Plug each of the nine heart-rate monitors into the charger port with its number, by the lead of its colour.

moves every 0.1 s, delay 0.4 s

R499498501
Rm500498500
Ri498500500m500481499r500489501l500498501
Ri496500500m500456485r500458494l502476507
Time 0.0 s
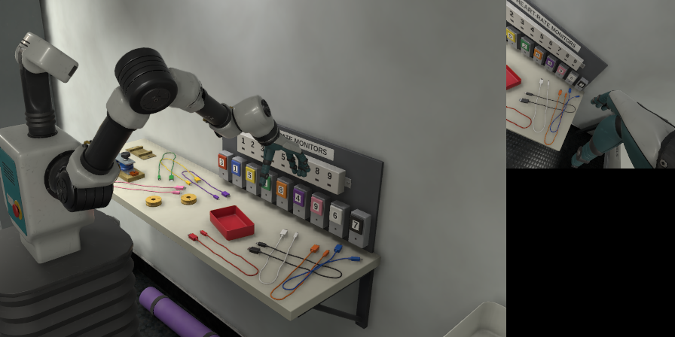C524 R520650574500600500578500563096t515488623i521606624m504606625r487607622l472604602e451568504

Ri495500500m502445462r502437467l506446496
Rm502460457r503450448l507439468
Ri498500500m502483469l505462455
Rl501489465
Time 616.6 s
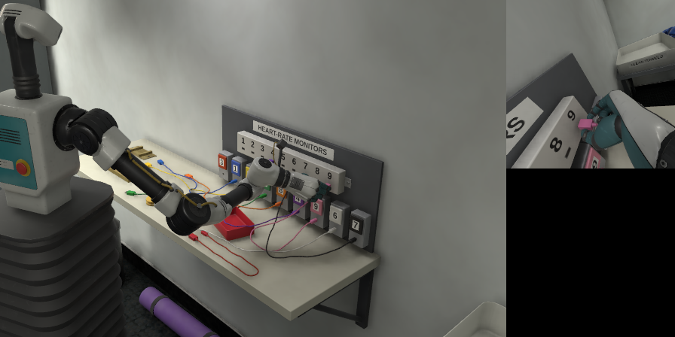C524 R560694650566545560567500426008t515530624i515564626m506543574r490540566l478539560e457682581

Rt503529488i506469487m500500497r500500497
Rt504532486i507466484m500500497r500500497l501500497
Rm500500497r500500497l500500497
Rm500500497r500500497
Rt504532485m500500497r500500497l500500498
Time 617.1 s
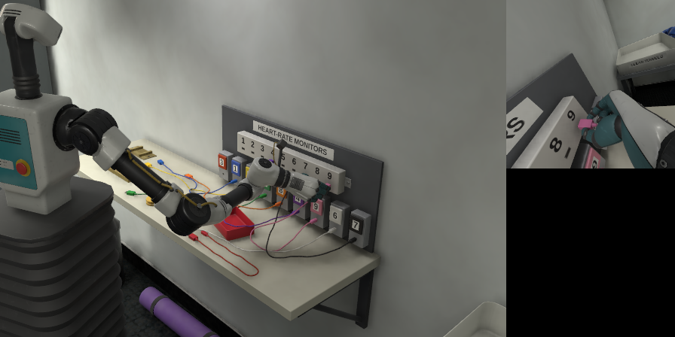C524 R560694650566545560567500426005t515533624i515562626m506543574r490540565l479539559e457682581

Rm500500497r500500497l501501498
hold
R499498501501501500500m500500497r500501497l500501498
R500498503501503500500
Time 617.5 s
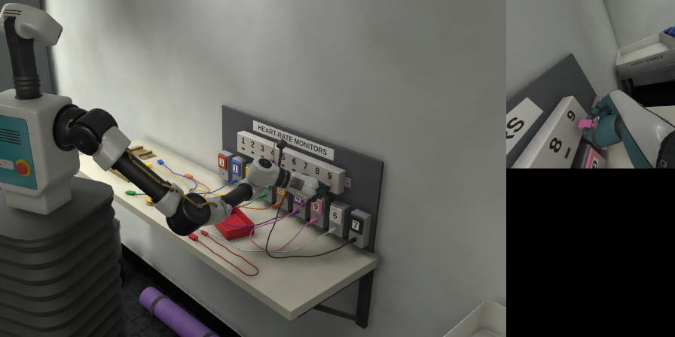C524 R560694650566545560567500426004t515533624i515561626m506544569r490540561l479540555e457682581

R501497504501505501500i507466483m500500497l500501498
R502497506501505501500
R503497506501504501500m500501498r499501499l500501499
R503496506501503500500
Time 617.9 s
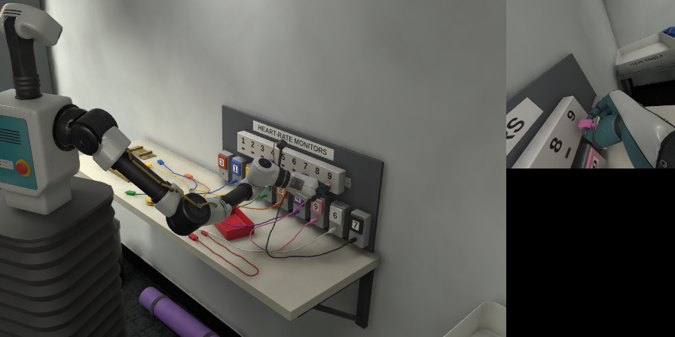C524 R560694650567544560566500425004t515534624i515561626m507544566r490540558l479541553e457682582

R504497507
R503499507500501500500r500502499
R503501507
R503503507
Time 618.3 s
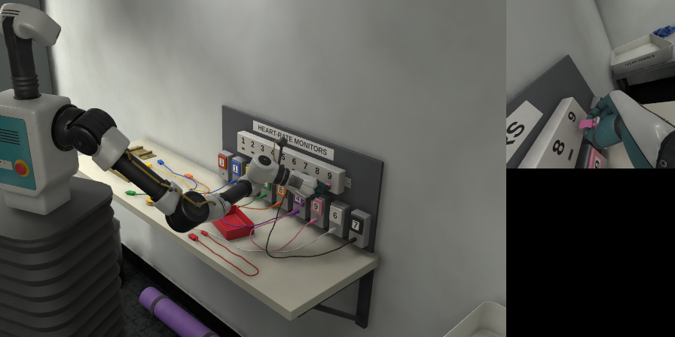C524 R560694650570545556561502421004t513534624i515561626m507544563r490541557l478542551e457683587

R504502506501500500500
R504500506
R505498506
R505496506500500500500
